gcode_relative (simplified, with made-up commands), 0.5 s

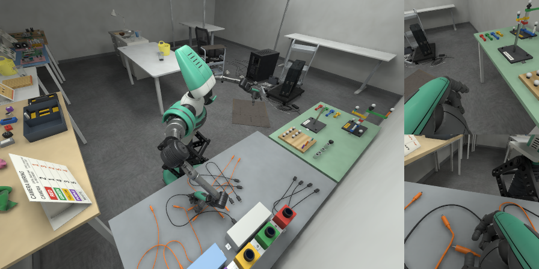R 276 -497 805, -32 -39 -86, -78 63 0, 11, tips 17 28 107, 18 66 108, 7 43 74, -10 40 66, -22 40 59. L 442 470 992, 45 -21 -87, -44 -90 -1, 72, tips 15 12 123, 15 -106 124, 6 -43 75, -10 -40 66, -21 -39 60. Base. Camera 470 -877 1748, -27 69 -68, 92 38 2

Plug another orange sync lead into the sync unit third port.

T1 G91 G1 X-5.4 Y-6.0 Z-9.3 A0.0 B0.0 C1.4 S11.4
T2 G91 G1 X0.0 Y0.0 Z0.0 A0.0 B0.0 C0.0 S71.3
